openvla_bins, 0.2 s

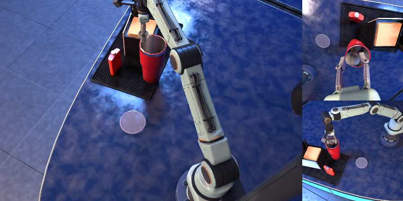R -27 -232 964, -4 49 87, -4 -87 49, 37. Camera 2028, 2 -52 -85

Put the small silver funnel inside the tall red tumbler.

145 123 134 126 129 127 86
